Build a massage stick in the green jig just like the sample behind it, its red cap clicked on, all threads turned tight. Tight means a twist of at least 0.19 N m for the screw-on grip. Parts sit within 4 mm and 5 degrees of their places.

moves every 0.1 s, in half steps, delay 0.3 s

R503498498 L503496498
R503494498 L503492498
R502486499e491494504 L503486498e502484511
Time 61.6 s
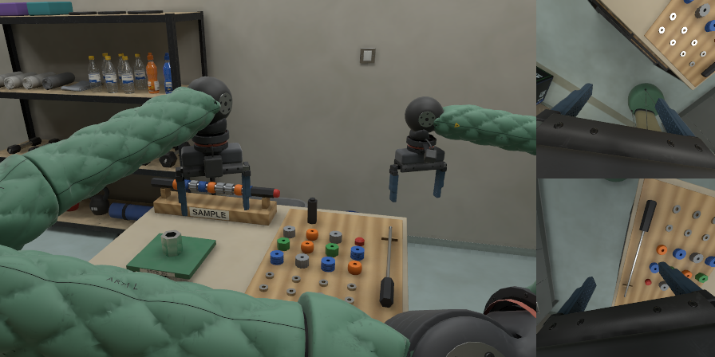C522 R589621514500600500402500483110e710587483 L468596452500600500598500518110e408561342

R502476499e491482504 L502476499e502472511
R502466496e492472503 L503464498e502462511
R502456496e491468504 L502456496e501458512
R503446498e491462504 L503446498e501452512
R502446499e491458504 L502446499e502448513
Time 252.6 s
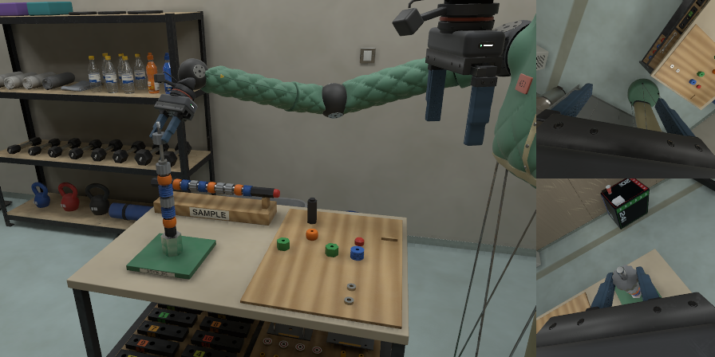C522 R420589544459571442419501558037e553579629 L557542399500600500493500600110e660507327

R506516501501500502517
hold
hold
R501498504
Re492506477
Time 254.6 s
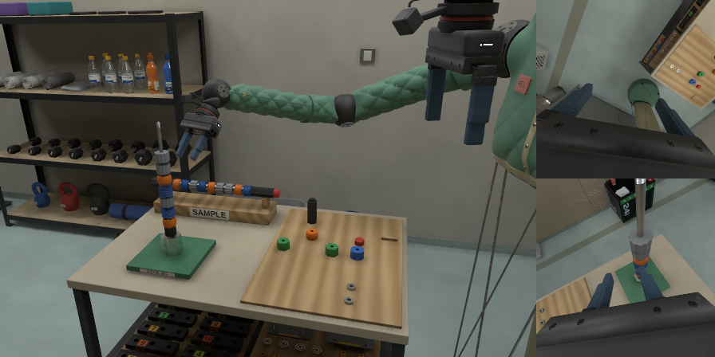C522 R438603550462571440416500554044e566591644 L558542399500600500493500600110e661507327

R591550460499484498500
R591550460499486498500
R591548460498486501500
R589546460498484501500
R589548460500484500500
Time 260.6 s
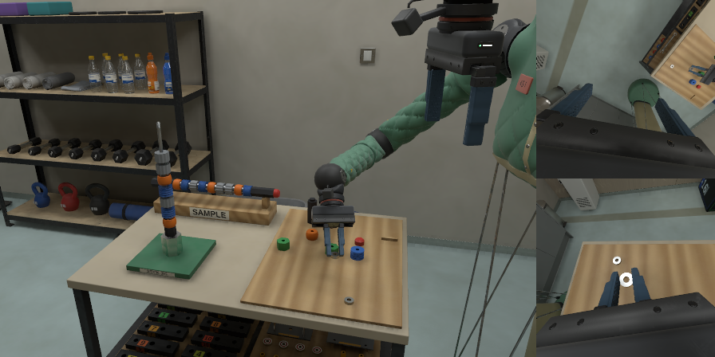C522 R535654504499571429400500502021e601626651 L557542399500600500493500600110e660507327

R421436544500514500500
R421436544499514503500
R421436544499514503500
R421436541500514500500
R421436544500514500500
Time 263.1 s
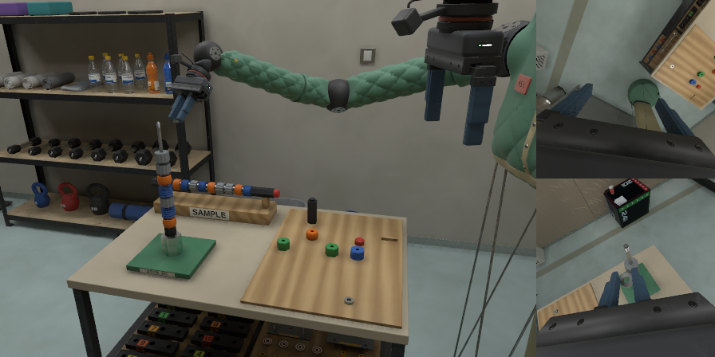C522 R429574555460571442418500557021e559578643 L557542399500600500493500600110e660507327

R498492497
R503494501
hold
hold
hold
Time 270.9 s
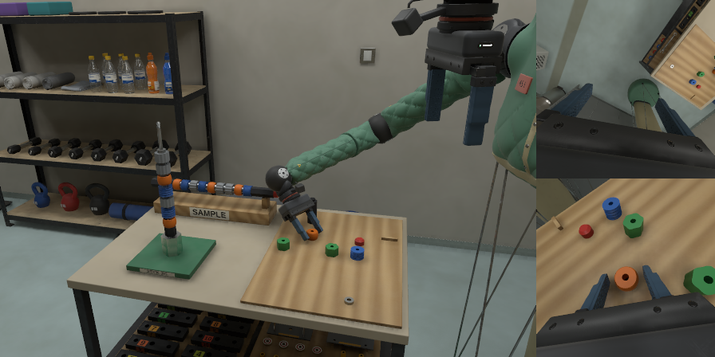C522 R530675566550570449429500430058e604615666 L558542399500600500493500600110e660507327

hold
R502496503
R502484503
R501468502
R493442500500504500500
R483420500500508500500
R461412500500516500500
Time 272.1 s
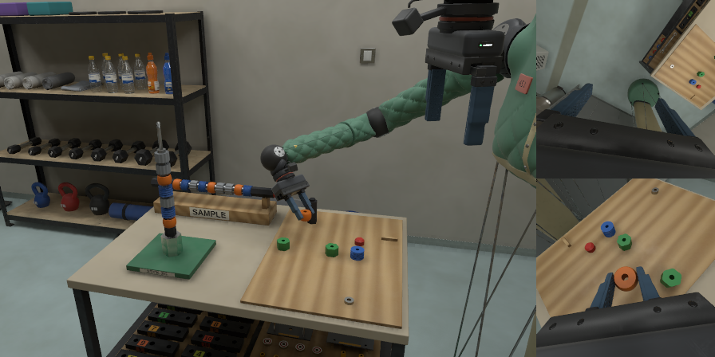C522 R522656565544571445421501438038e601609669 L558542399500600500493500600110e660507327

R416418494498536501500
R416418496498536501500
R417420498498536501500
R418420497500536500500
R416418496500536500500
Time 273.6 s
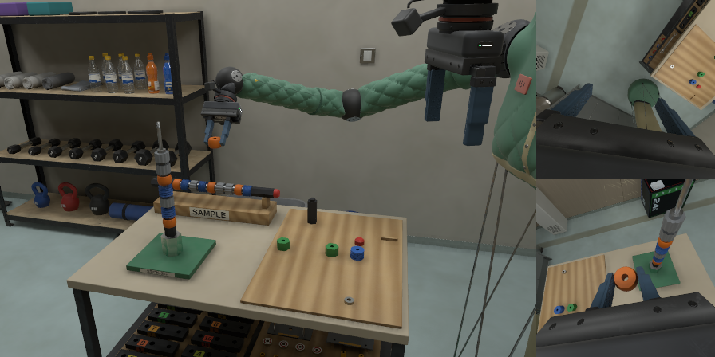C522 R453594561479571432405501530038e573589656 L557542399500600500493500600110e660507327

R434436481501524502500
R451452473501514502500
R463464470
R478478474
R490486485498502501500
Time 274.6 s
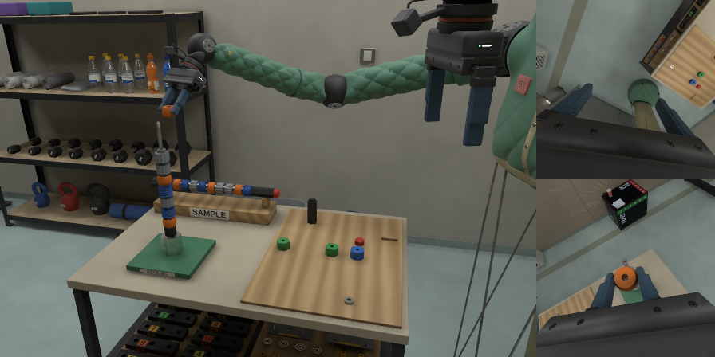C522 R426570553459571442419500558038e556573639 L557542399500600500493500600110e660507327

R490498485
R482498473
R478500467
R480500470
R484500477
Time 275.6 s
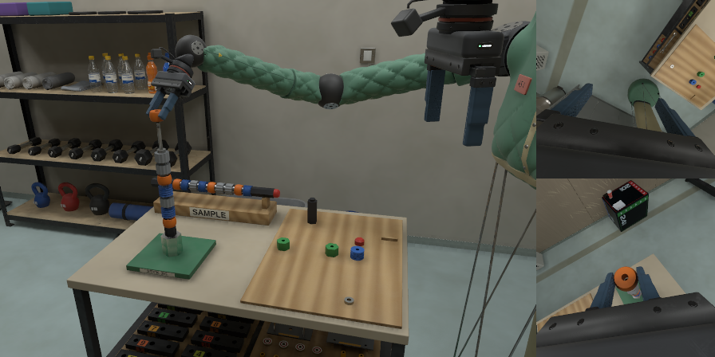C522 R420571544459571442419500558038e551571630 L557542399500600500493500600110e660507327

hold
hold
hold
R504508502
R504522502
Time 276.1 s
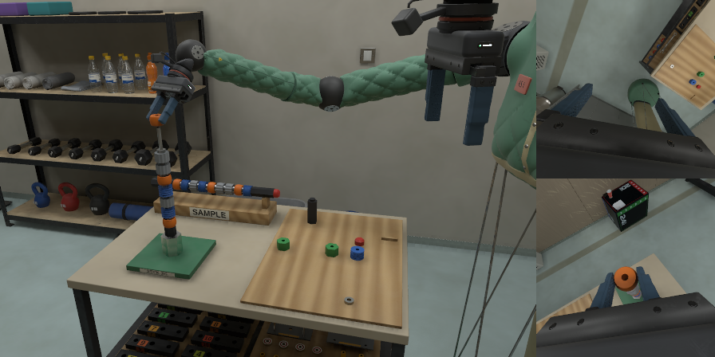C522 R419574543459570442419500558038e551573629 L557542399500600500493500600110e660507327

R502542503
R502558503
R502580503
R497570499
R499534503
R507516503501500502516
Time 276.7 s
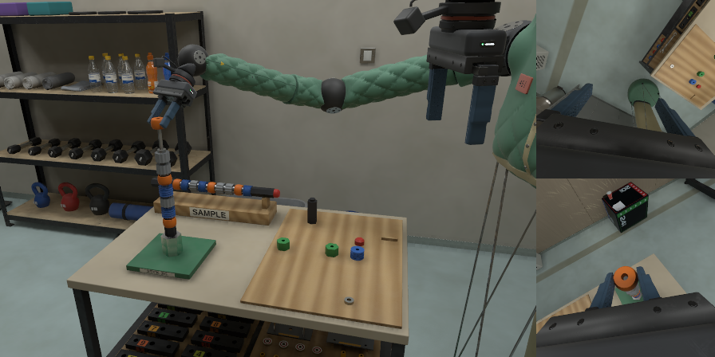C522 R420579544458570442419500558038e552576630 L558542399500600500493500600110e660507327

hold
R507496503500500500500
hold
hold
hold
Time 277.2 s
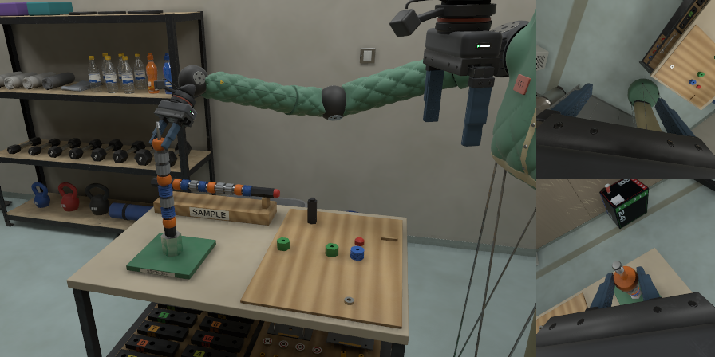C522 R420591544459571443419500558048e554581630 L557542399500600500493500600110e661507327

hold
hold
hold
hold
hold
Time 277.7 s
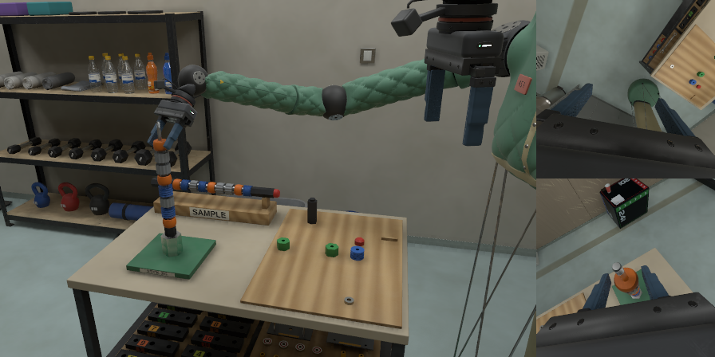C522 R419591543459571442419500558054e554581629 L557543399500600500493500600110e660507327

R509496513
R520494525
R533494543
R546496546500498500490
R554504531500496500500
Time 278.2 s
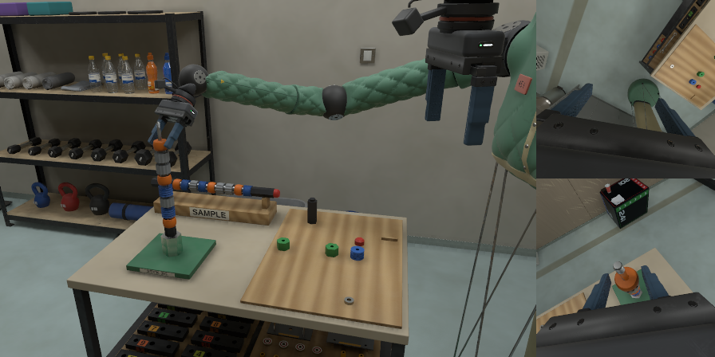C522 R420591544459571442419500558054e554581631 L558542399500600500493500600110e660507327

R562518506500494500500
R571536476500490500500e523540509
R580548458500486500500
R583554451499486498500
R583552451499486498500
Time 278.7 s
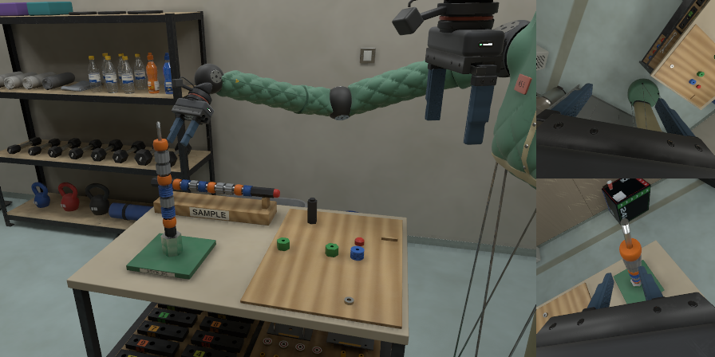C522 R432592551460571442417500556044e562585643 L558542399500600500493500600110e661507327

R586554449500484500500
R587554451498484501500
R586552452497486499500
R586554452499486498500
R586556449500486500500
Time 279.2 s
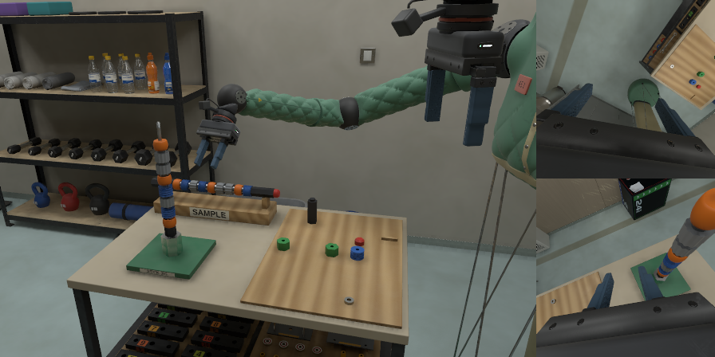C522 R453606538468571437411500546044e571596647 L557542399500600500493500600110e660507327

R585554450500486500500
R585552450500484500500
R587554451500484500500
R587554451500486500500
R586552452499486498500
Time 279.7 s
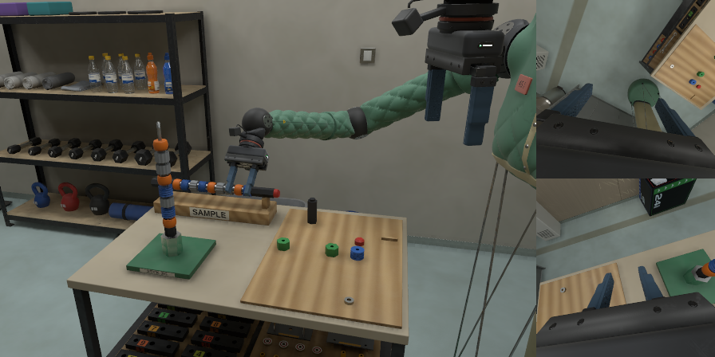C522 R475621525476571434406500534044e578605649 L558542399500600500493500600110e660507327

R585552450499486498500
R585554450500486500500
R587554451500486500500
R587554451500486500500
R586554449500486500500
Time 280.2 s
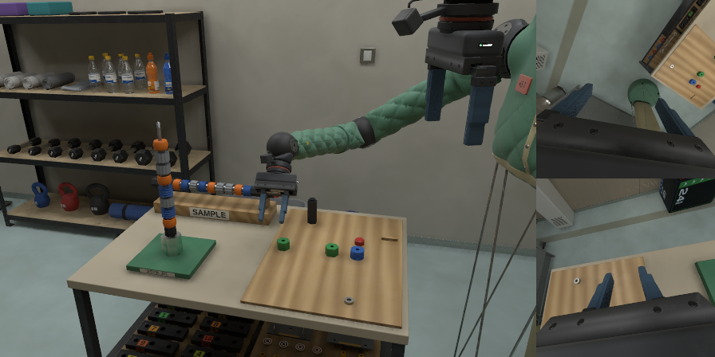C522 R498636511485571431402500521044e584614647 L558542399500600500493500600110e660507327

R583552451500484500500
R584552453499484498500
R586554452499486498500
R582552454500488500500
R571544459500488500500
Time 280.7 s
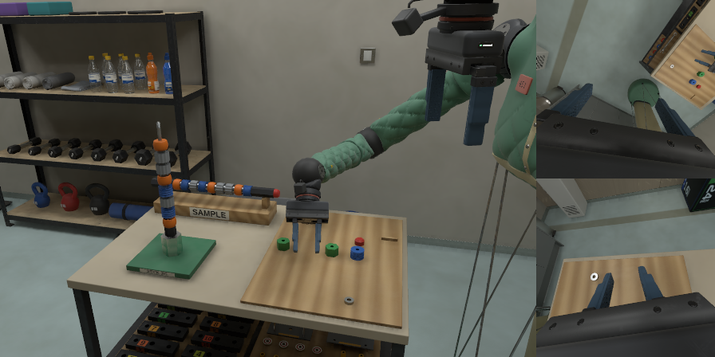C522 R520651497494571430400500509044e590623643 L558542399500600500493500600110e660507327

R561536466500490500500
R550528474500492500500
R533518485498494501500
R522510490
R509502496
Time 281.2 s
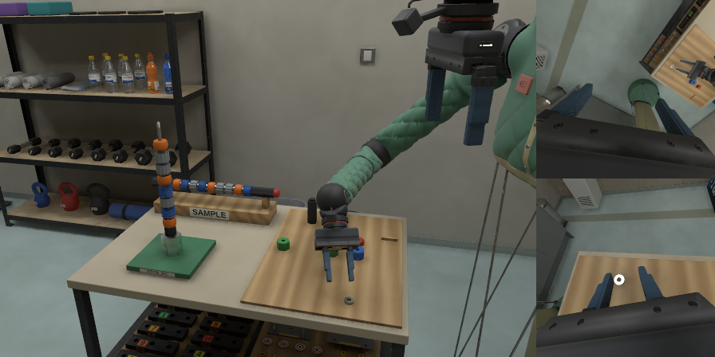C522 R540664485502571429400500497044e595631637 L558542399500600500493500600110e660507327

hold
hold
hold
R501508502
R502520503
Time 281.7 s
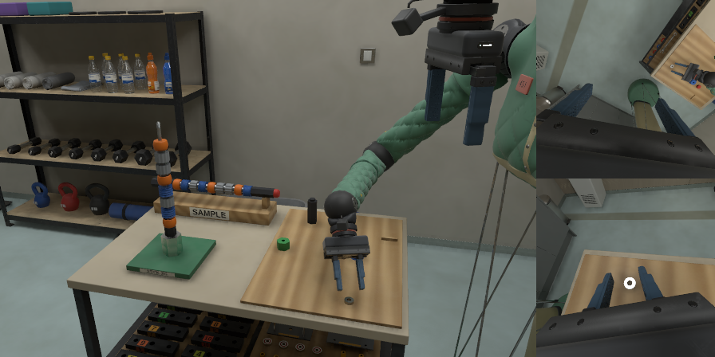C522 R544668482504570429400500494044e596633636 L557542399500600500493500600110e660507327

R502530503
R501534502
R501528502
R503518501
R503508501
hold
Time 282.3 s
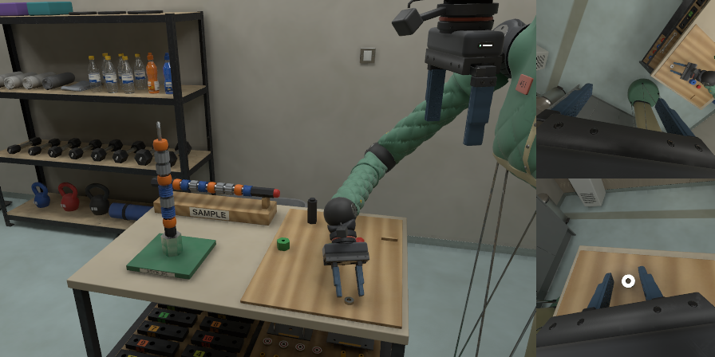C522 R544674483504570429400500494044e598635635 L558542399500600500493500600110e660507327

R502498503
R502498503500500500468
hold
hold
hold
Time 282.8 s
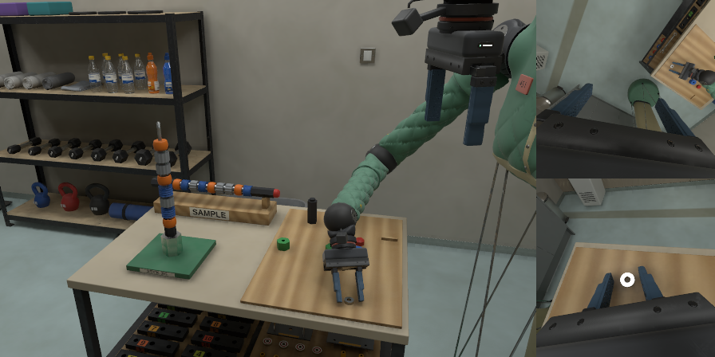C522 R545676482504570429400500494044e599635635 L558542399500600500493500600110e660507327

R501494502
R501484502
R499468503
R494444506
R485424513500502500500
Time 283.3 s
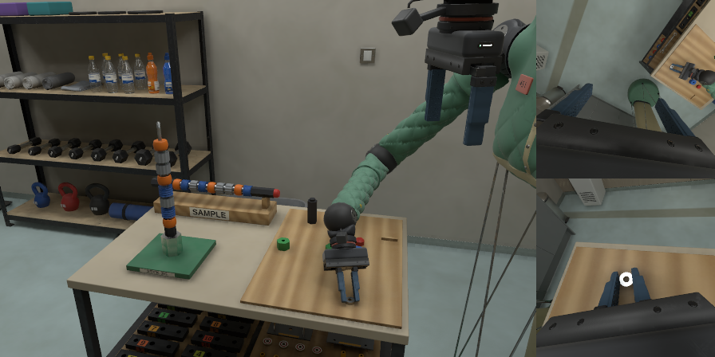C522 R545676483504570429400500494021e599635635 L557542399500600500493500600110e660507327

R465422526500506500500
R444424538500510500500
R430432550500512500500
R424432551500512500500
R424436551500514500500
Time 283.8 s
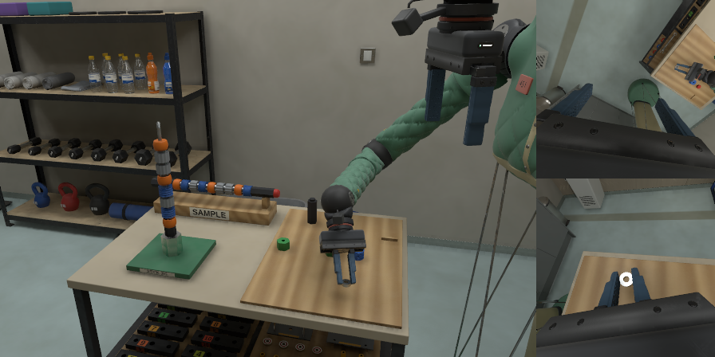C522 R541662485502571429400500497021e595631638 L558542399500600500493500600110e660507327

R422434552500514500500
R425438553500514500500
R423436554500514500500
R423436554500514500500
R422436552499512503500
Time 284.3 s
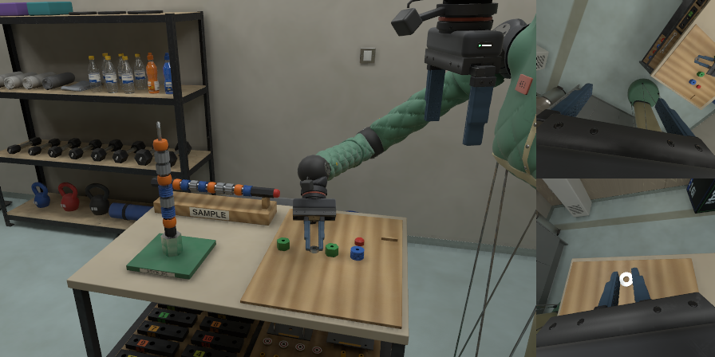C522 R521645498494571430400500508021e589621644 L557542399500600500493500600110e660507327

R420436554499514503500
R423434554500514500500
R423434554500514500500
R425436553500514500500
R425438553500514500500
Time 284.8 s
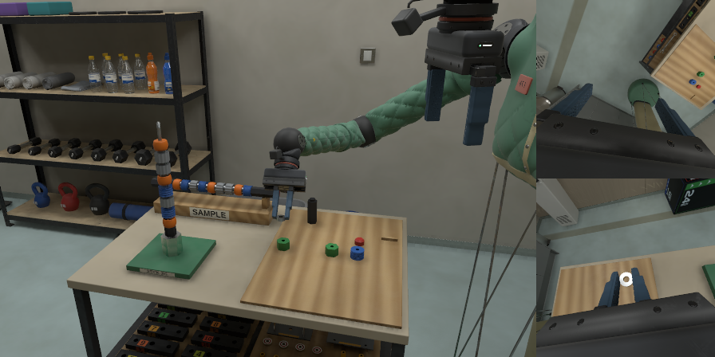C522 R500629512485571431402500520021e584612649 L557542399500600500493500600110e660507327

R423436554500514500500
R423436554501514502500e472472487
R423436554501514502500
R425436553500514500500
R423434554498514501500
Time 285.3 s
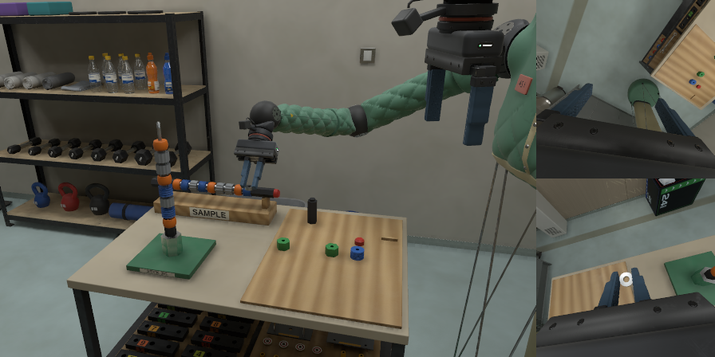C522 R479613525478571433405501532021e578602651 L557542399500600500493500600110e660507327

R425436553498514501500
R426436555500514500500
R424434556501514502500
R423434554501514502500
R423436554500514500500
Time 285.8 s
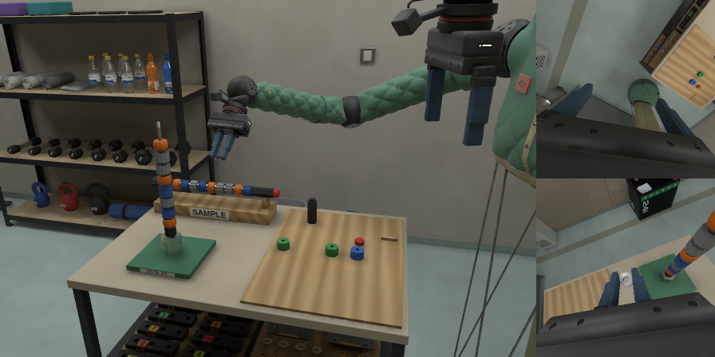C522 R458597539469571436410500544021e571593650 L557542399500600500493500600110e660507327

R426436552500514500500
R431442537501512502500
R439448517501508502500
R453458491500506500500
R464464479
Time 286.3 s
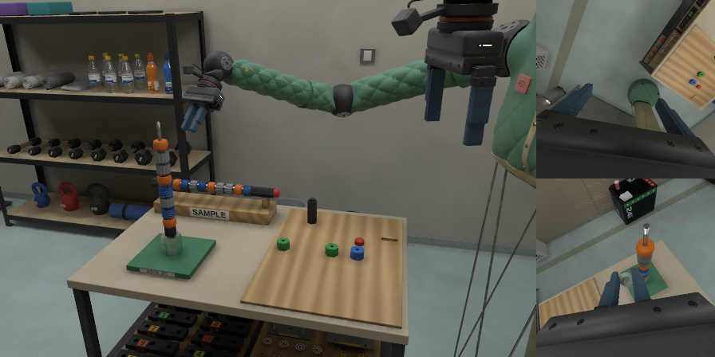C522 R437581553462571440416501554021e563582646 L557542399500600500493500600110e660507327

R479476476
R490486485
R497492495
R501494502
hold
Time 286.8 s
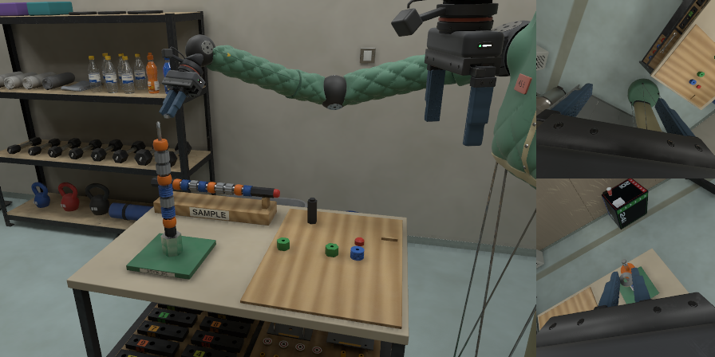C522 R425571551460571443419501558021e555573637 L557543399500600500493500600110e660507327

hold
R497498492
R489498481
R482498473
R481500472
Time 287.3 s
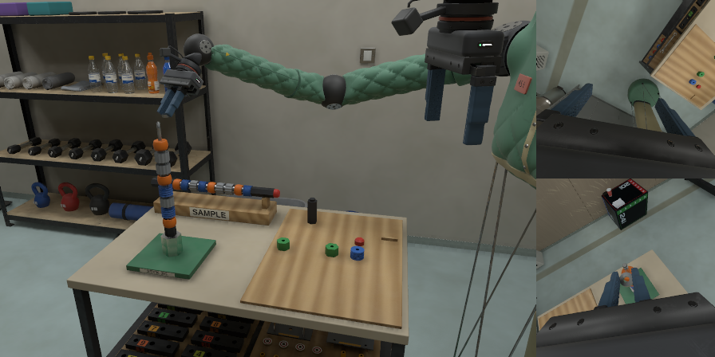C522 R424571550459571442419500558021e554573636 L558542399500600500493500600110e660507327

R488506482
R496510493
R500512500
R504510502
hold
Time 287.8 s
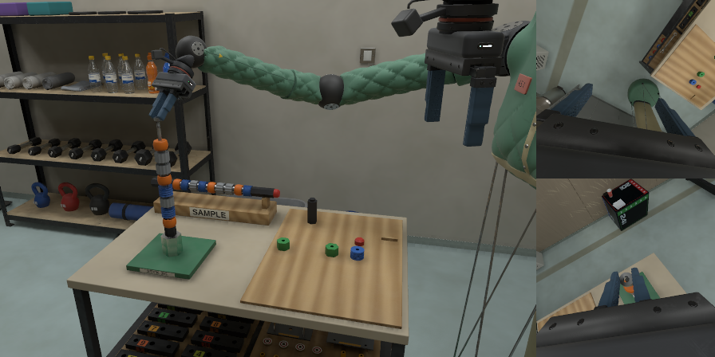C522 R420572544459571443419501558021e551572630 L557543399500600500493500600110e660507327

hold
R501498502
R501498502
R502500503
R502508503
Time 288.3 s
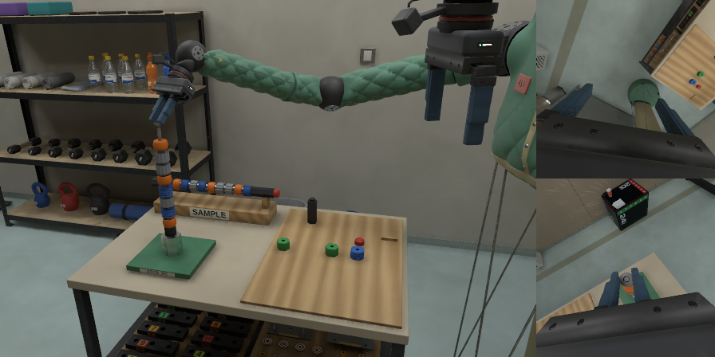C522 R420574544459571442419500558021e551573630 L558542399500600500493500600110e660507327

R502522503
R504538502
R505546504
R501542502
R501520502498500501518
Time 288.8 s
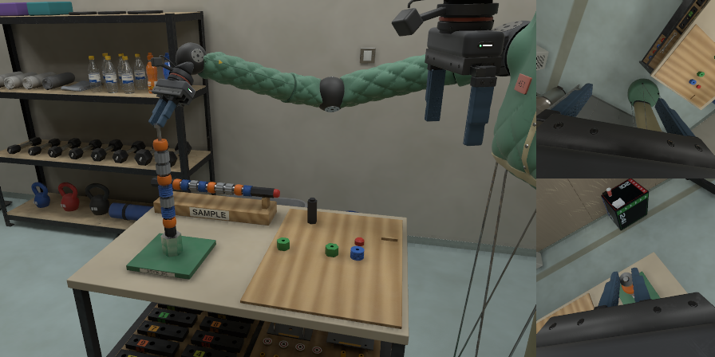C522 R419577543459571442419500558021e551574629 L558542399500600500493500600110e660507327

R504508502
hold
hold
hold
hold
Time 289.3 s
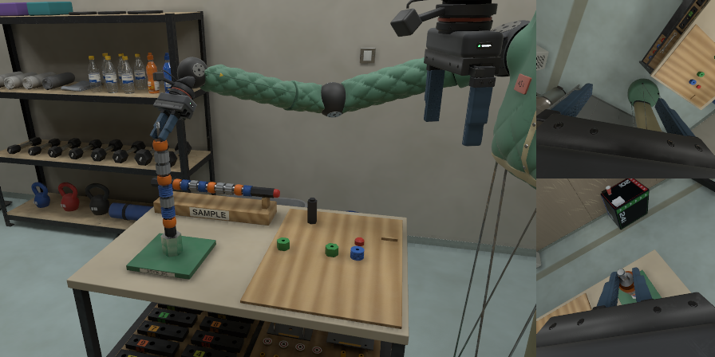C522 R420585544459570442419501558035e553578630 L557543399500600500493500600110e660507327

R509496513
R518494527
R535492544e514512524
R550496553500500500519e526520538
R565510543500498500500
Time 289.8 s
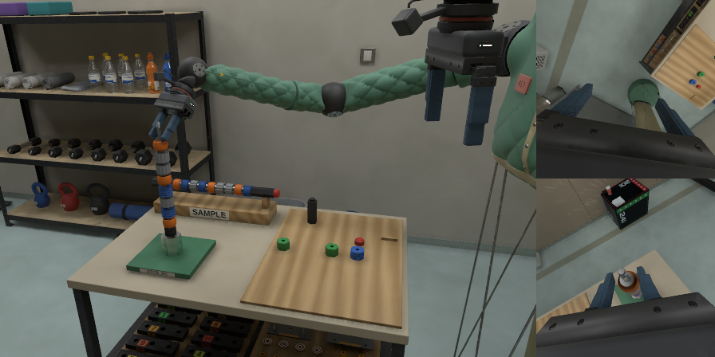C522 R420585544459570442419500558039e553578631 L557542399500600500493500600110e660507327

R573524523
R582542503500496500500
R588552491
R596560489500496500500
R596558489500496500500
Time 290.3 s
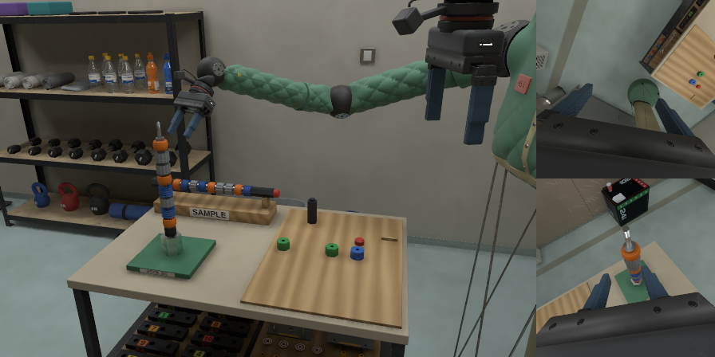C522 R434587554459571442418500558058e563584645 L558542399500600500493500600110e661507327

R597556490499496498500
R594554490499496498500
R596558489499494498500
R591556489
R596558489500496500500
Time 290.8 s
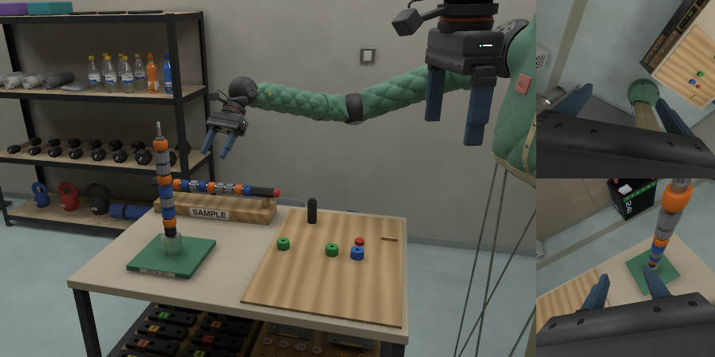C522 R457602550461571441417500555058e577594657 L558542399500600500493500600110e660507327

R594556490500496500500
R596558489500494500500
R596558489
R596558489499496498500
R596556489499496498500
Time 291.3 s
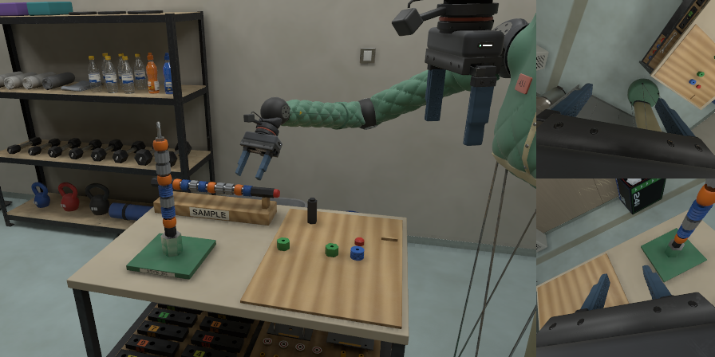C522 R482618547463571440415500553058e592601667 L558542399500600500493500600110e660507327

R596556489500496500500
R593556488500496500500
R593556488500496500500
R593556488500496500500
R594558490500496500500
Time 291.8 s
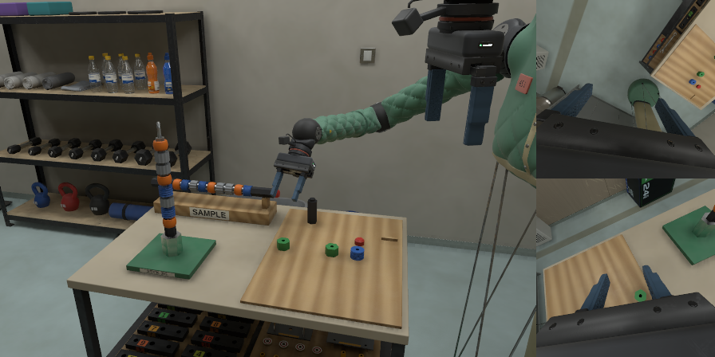C522 R507634543465571439413500550058e607607674 L558542399500600500493500600110e660507327

R594558490497496499500
R594556490497496499500
R593554488500496500500
R587552490500496500500
R583550490500496500500
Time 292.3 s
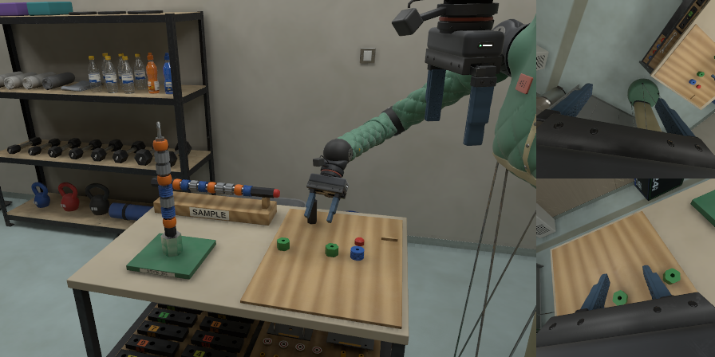C522 R532649540467571437412500547058e621612679 L558542399500600500493500600110e660507327

R568540493
R552530494500498500500
R537522497
R522510500
R512502499
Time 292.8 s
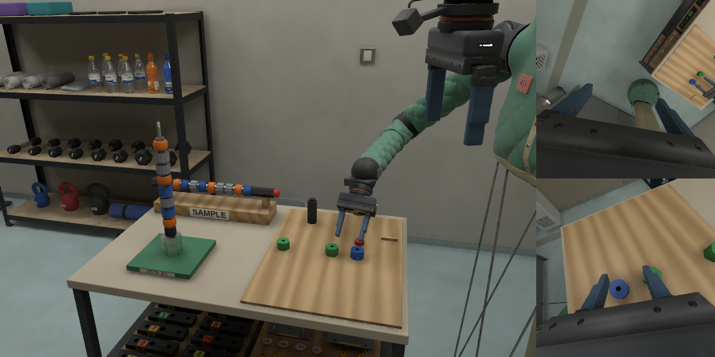C522 R553663537469570436410500544058e634617680 L558542399500600500493500600110e660507327

R506500501
hold
hold
R501508502e489498498
R501520502e491502497
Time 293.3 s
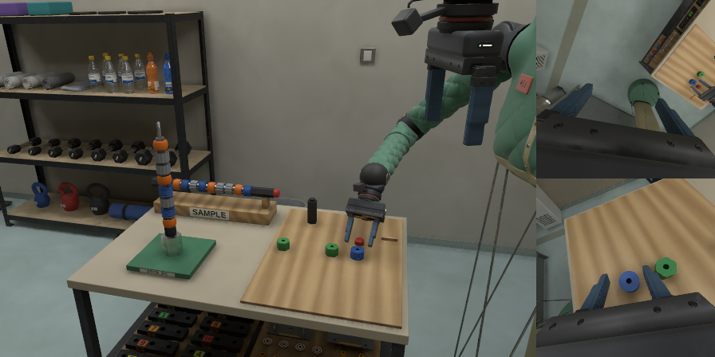C522 R559666536469571436410500543058e638619680 L557542399500600500493500600110e660507327

R501532502e497510492
R501536502e502514489
R501528502e501510490
R501518502e497508492
R501508502e497506495
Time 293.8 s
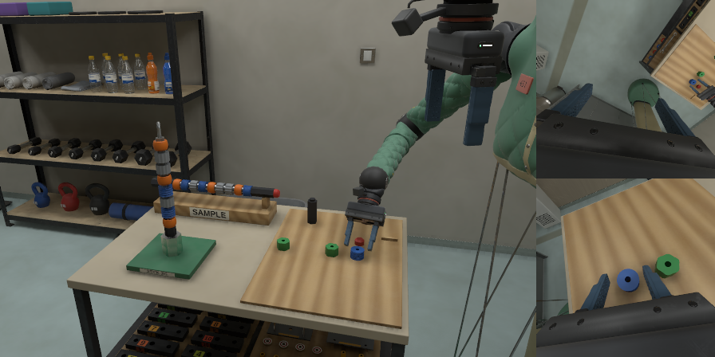C522 R559671536469571436410500543058e638619680 L557542399500600500493500600110e660507327

Re495504496
hold
R504498502500500500468
hold
hold
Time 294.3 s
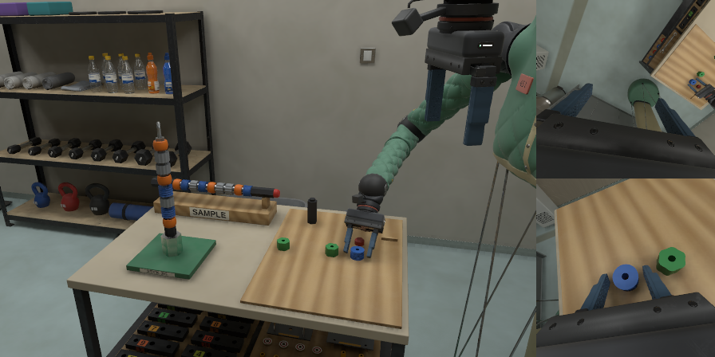C522 R558675536469571436410500543058e638621679 L558542399500600500493500600110e660507327

hold
R501496502
R501486502
R499470503
R494446502
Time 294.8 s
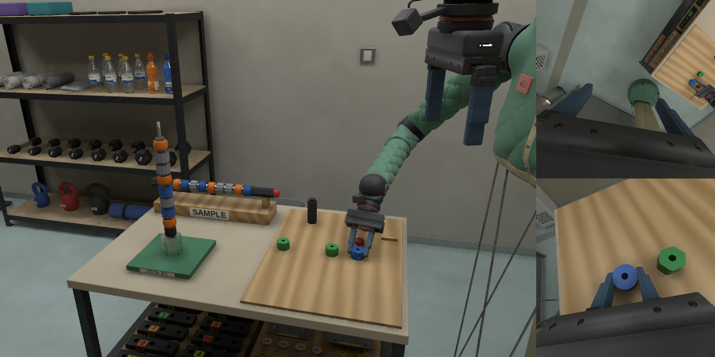C522 R559675536469571436410500543037e638621679 L558542399500600500493500600110e660507327

R483428504
R461422510
R440426514500502500500
R425430517
R419434519500504500500
